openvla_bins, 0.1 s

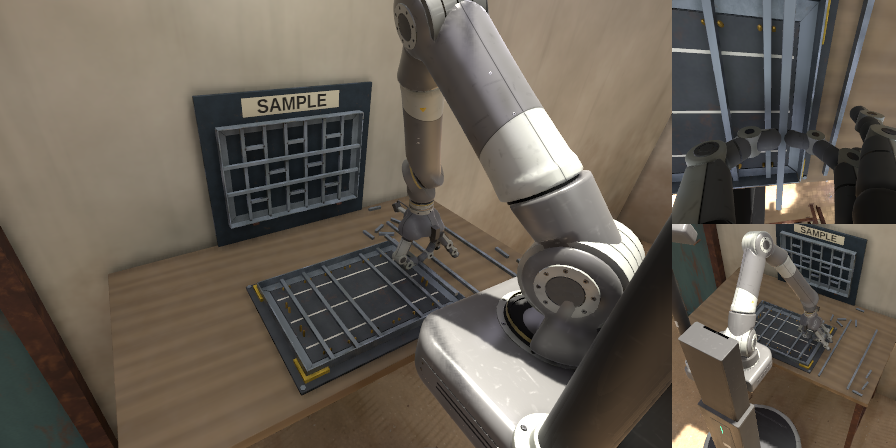R 227 105 1002, 9 82 57, 87 -34 36, 3, tips 0 -16 157, 30 95 176, 0 11 160, -30 108 170. Base. Camera 680, 3 -85 -53

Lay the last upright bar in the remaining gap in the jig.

109 133 119 128 128 126 0 128 128 128 128 128 128 128 128 128 128 128 128 128 128 128
